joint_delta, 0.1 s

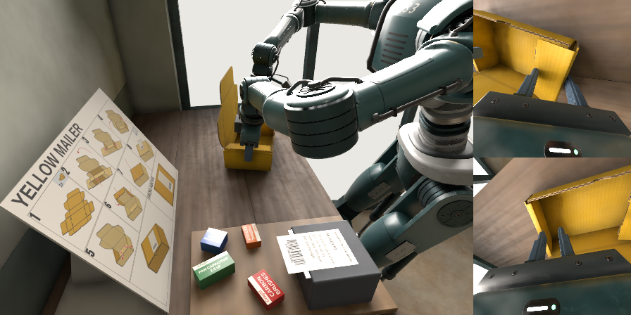R joints 92 28 -108 101 -98 71 -107, 459 -88 896, 12 0 -99, -4 100 0, 24. L joints 78 42 -95 107 -103 60 -108, 447 90 882, 13 -32 -94, -5 94 -32, 52. Torso joints 412. Base. Camera 314 782 1296, 20 -82 -53, -97 -22 -3

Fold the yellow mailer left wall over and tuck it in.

R488503494496494486496501 L522436471468478582539499 T499 B500500500
